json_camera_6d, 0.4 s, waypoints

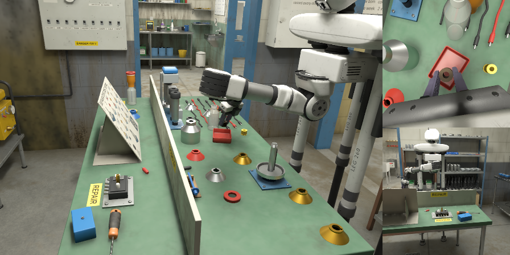R 158 -25 1422, -26 73 63, 78 -22 59, 30. Base. Camera 608, 3 -92 -38
{"arm": {"position": [0.158, -0.025, 1.422], "rotation": [-0.570, -0.643, 0.511, 0.778, -0.222, 0.588], "gripper": 0.030}, "base": [0.000, 0.000, 0.000]}

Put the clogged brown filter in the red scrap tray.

{"arm": {"position": [0.158, -0.011, 1.431], "rotation": [-0.564, -0.650, 0.510, 0.781, -0.217, 0.586], "gripper": 0.028}, "base": [0.000, 0.000, 0.000]}
